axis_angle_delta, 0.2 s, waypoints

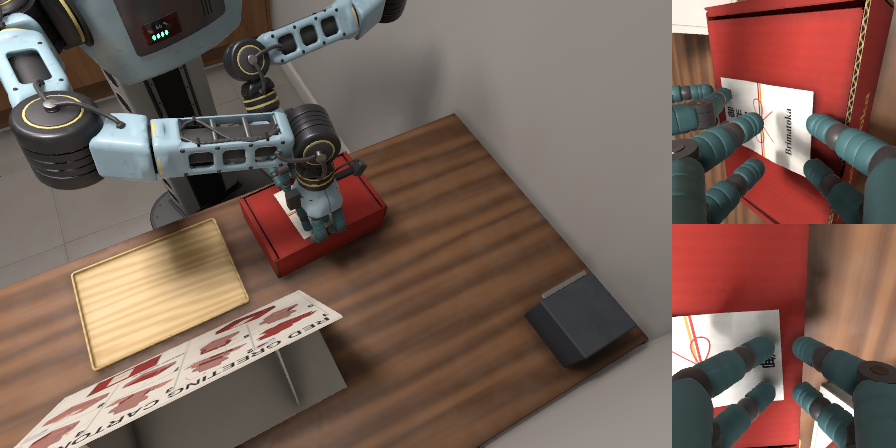R 530 -49 92, 9 -3 -100, 97 -24 10, 11, tips 19 -14 131, 19 14 131, -19 14 131, -19 -14 131. L 425 -22 104, 60 -15 -79, -76 19 -62, 28, tips 19 22 131, 19 -21 131, -19 -22 131, -19 22 131. Base. Camera 811 -317 774, -34 37 -87, 71 71 3

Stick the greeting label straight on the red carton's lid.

right position: 0.1 -0.1 -0.3; rotation: 0.05 -0.98 0.18 0.2; gripper: 1.2; thumb: 0.0 0.0 0.0; index: 0.0 0.0 0.0; middle: 0.0 0.0 0.0; ring: 0.0 0.1 0.0
left position: 0.1 0.0 0.0; gripper: 2.8; thumb: 0.0 0.0 0.0; index: 0.0 0.0 -0.1; middle: 0.0 0.0 0.0; ring: 0.0 0.0 0.0
base: 0.0 0.0 0.0
